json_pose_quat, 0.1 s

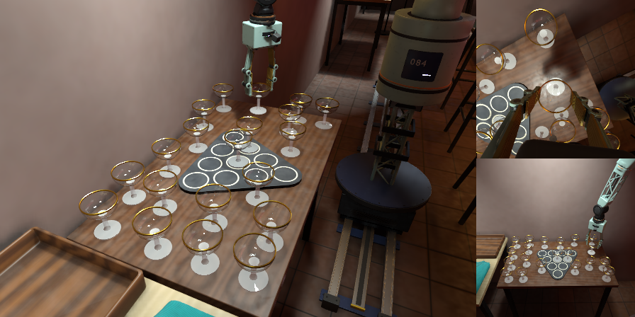R 477 -566 150, 1 -1 -100, -82 57 -1, 86. Base. Camera 1615 -164 647, -75 -33 -57, -40 92 0
{"arm": {"position": [0.477, -0.566, 0.150], "rotation": [0.001, -0.462, 0.887, -0.004], "gripper": 0.086}, "base": [0.000, 0.000, 0.000]}

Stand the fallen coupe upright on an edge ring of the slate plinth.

{"arm": {"position": [0.506, -0.570, 0.192], "rotation": [0.000, -0.494, 0.869, 0.000], "gripper": 0.076}}
